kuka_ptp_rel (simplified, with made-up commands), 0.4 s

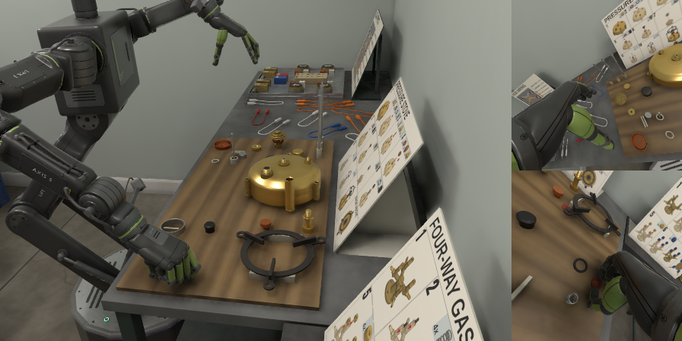R joints 82 107 -115 93 95 -20 -7, 303 -618 6, 0 0 -100, 98 -20 0, 12, tips 17 27 106, 18 65 107, 6 44 74, -10 40 66, -21 39 60. L joints 105 20 -80 114 72 -100 90, 426 3 289, 0 0 -100, -100 0 0, 96, tips 15 12 123, 21 -106 124, 4 -106 125, -13 -107 122, -28 -104 102. Torso joints 380. Base. Camera 492 -1297 601, -2 89 -46, 100 -1 -5

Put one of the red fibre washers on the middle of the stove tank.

R: PTP_REL {A1 0.07, A2 -0.14, A3 -0.21, A4 -0.22, A5 0.31, A6 0.13, A7 -0.28}
R: GRIP(0.0)
R: SET_thumb({thumb_x 1.0, thumb_y 3.3, thumb_z -1.5})
R: SET_index({index_x 1.3, index_y -2.7, index_z -1.6})
R: SET_middle({middle_x 0.0, middle_y 0.0, middle_z -3.1})
R: SET_ring({ring_x 0.0, ring_y 0.5, ring_z -2.6})
R: SET_little({little_x 0.4, little_y 0.0, little_z -2.6})
L: PTP_REL {A1 0.00, A2 -0.07, A3 -0.01, A4 -0.06, A5 -0.01, A6 -0.01, A7 -0.01}
